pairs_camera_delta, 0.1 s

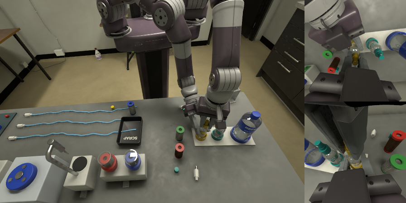R 212 122 593, 28 95 -13, -95 26 -15, 34. L 210 86 548, 6 66 75, 95 19 -25, 21. Base. Camera 596, -7 -66 -75

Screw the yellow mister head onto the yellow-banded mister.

R: position x=+0 y=+0 z=+0 rotation rx=-0.1 ry=-0.3 rz=+0.2 grip=-10 | L: position x=-1 y=+0 z=+4 rotation rx=-0.1 ry=-0.1 rz=+0.1 grip=-21 | base forward=+0 left=+0 turn_left=+0.0
